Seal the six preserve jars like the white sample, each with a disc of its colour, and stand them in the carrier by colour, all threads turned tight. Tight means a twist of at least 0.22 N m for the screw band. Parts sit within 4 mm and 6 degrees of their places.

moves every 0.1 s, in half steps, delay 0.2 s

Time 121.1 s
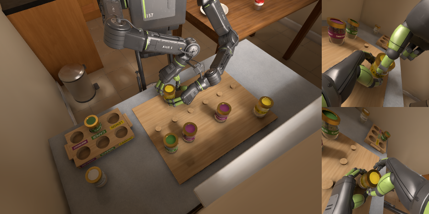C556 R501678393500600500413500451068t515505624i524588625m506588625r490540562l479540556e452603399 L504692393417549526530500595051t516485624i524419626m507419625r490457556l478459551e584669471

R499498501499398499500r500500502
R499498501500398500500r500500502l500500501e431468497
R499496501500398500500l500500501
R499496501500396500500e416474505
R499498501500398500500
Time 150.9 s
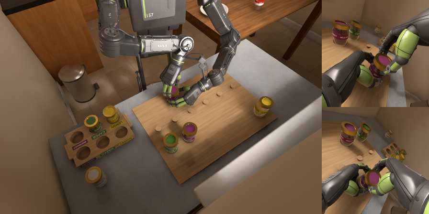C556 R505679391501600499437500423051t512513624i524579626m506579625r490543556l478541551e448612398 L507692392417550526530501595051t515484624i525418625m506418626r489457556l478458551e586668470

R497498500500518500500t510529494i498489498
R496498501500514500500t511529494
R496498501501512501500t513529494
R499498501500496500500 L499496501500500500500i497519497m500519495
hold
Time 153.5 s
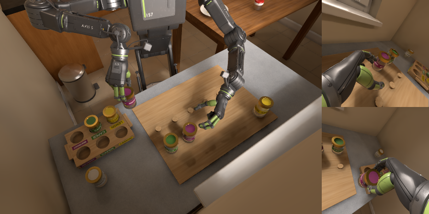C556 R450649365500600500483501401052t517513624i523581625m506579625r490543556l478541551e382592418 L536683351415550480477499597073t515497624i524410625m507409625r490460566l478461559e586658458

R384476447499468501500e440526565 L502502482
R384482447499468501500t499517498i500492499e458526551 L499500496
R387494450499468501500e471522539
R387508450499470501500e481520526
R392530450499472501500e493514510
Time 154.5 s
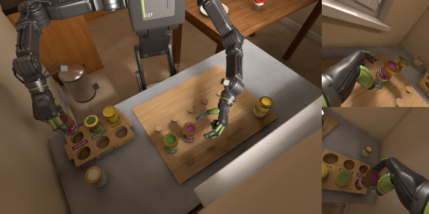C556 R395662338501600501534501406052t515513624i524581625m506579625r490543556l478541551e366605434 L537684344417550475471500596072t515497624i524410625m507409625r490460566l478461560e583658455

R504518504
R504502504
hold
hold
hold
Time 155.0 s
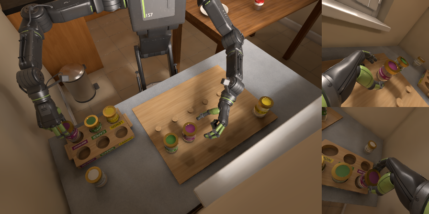C556 R394668338500600500537500407052t515513624i524581625m506579625r490543556l478541551e367606433 L537684344417550475471500596072t515497624i524410625m507409625r490460566l478461560e583658455

hold
hold
R507494504
L503496503
hold
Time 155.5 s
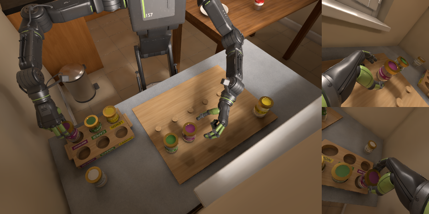C556 R394668338500600500537500407052t515513624i524581625m506579625r490543556l478541551e367606433 L537684344417550475471500596072t515497624i524410625m507409625r490460566l478461560e583658455

L503498503
hold
hold
R501498504t502518498 L496500501
R503508506 L489506500
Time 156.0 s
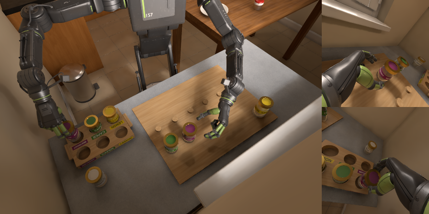C556 R395668338500600500537500407052t515513624i524581625m506579625r490543556l478541551e367606433 L537684344417550475471500596072t515497624i524410625m507409625r490460566l478461560e583658455

R503518506 L477512497
R503524506 L469518493
R501524504 L465520492
R501524504 L463520490
R501518501 L468518492
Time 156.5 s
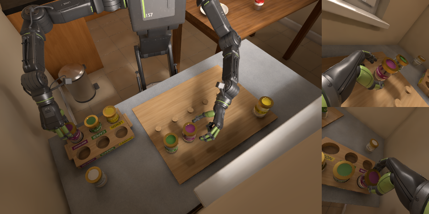C556 R395674339500600500537500407052t515513624i524581625m506579625r490543556l478541551e367608432 L530688342417550475471500596072t515497624i524410625m507409625r490460566l478461560e578660452

R503512503t500517498m501492499 L476514495t500497500i500501500m500501500
R503508503t500508499i499496500m500496499 L483508497t500486500i500512500m500512500
R503504503t500499500i500501500m499500500 L489504500
Rt500498500i500502500m499502500 L493500501t500488500i500512500m500512500
Rt500496500i500504500m500504500 Lt500499500i500501500m500500499
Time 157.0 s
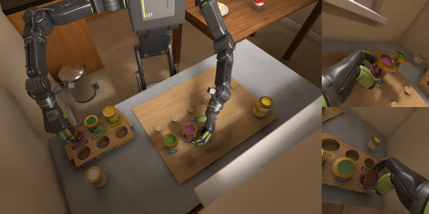C556 R395679338500600500537500407054t515512624i524581625m506580625r490543556l478541551e367609432 L524692340417550475471500596054t515487624i524418626m507418626r490460566l478461560e573661449

Rt500493500i500507500m501508500r500499502l500499502 Lt501492500i499502500m499502499r500500498l501500498
Rt500498500i500501500m501503500r500499503 L500500503t501486498i499505499m499504498r500500497
R501490504t500497500i500503500m500504500r500498507l501498505 Lt501485498i499507499m500506499l501500497
R501476504l500499504 Lt501484498i500509499m500508499r500500497
R514466509500494500500r500499503 L500492508r500500497l501500498
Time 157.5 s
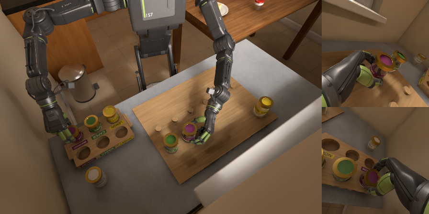C556 R395678339500600500537500407065t515506624i524586625m506586626r490541560l478540554e367609432 L523693340417550475471500596053t515486624i524418625m506418625r490460564l479461557e572661449

R532466516500484500500m500501500r500500502l500500502 L497482517500502500500t500484498r500500497l500500498
R559468530500468500500r500500502e500490503 L490472542500510500500m500508499r500500497l500500498
R586474545500452500500l501500502e501490499 L481466576499520501500
R602476552499438501500r500500502e507494490 L472470604499532501500t503484498r500499497l500499498
R602484555500430500500 L464482616500540500500
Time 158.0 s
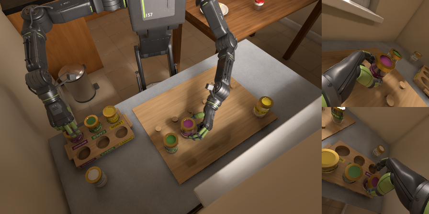C556 R407670344500600500558500419069t515505624i524589625m506588626r490540564l478539558e366607433 L521688349416550481478500598052t513486624i524419625m507418625r490460560l479460554e579661455

R598486551500424500500l500500501 L458494619500546500500
R592488545501424499500 L453504616499548501500i499509499r500499498l500499498e517510533
R589492542501424499500 L453514610499544501500
R585492543500424500500e542500449 L457522601500536503500
R582490543500424500500e550496445 L468522574500524503500t504484498r500498499
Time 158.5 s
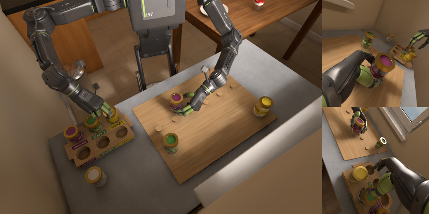C556 R433667358500600500597500475069t515505624i524589625m506588626r490540566l479539560e372608426 L509689382415551515518500598052t514486624i524419625m507419625r490459556l478459551e586664467

R582492543500424500500e555498445 L482520545500514500500
R582492541500424500500 L492512521500506500500
R581494539501426501500 L498510510
R581494542501426501500 Lt499485498m499509498
R582494543500426500500e584502449
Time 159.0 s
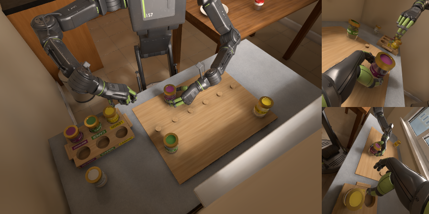C556 R455666369500600500589501546069t515505624i524589625m506588626r490540566l479539560e387608411 L504693392417550525529501596052t517485624i524418625m507418625r490457556l478459551e586667470

R584494545500426500500e595494452
R589494545500426500500
R595494548500426500500
R600492551500426500500
R599496552501432501500e627498480
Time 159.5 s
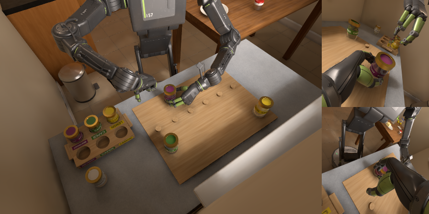C556 R479665381500600500536500593069t515505624i524589625m506588626r490540566l479539560e413607399 L504693392417550525529501596052t517485624i524418625m507418625r490457556l478459551e586667470

R593498549500444500500e618494491
R577496540500460500500 L497508508
R547498527499476501500 Lt498486498
R522498515499488499500
R507500507
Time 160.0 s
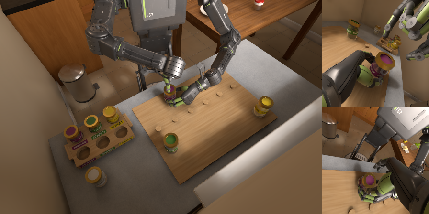C556 R501664392499600500490500599069t515505624i524589625m506588626r490540566l479539560e440607397 L504693392417549525529501596052t517485624i524417625m507418625r490457556l478459551e586667470

hold
hold
Lt497486498i499511500
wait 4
R496498501
R493500501
hold
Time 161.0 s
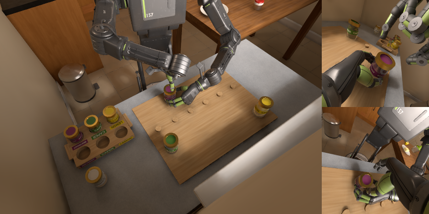C556 R503664393500600500488500599069t515505624i524589625m506588626r490540566l479539560e441608397 L504693392417549525529501596052t516484624i524417626m507418625r490457556l478459551e586667470

hold
hold
R497512500 L498506504
R497526500 L500502503t496486498m500509499
R496536501 L500502503
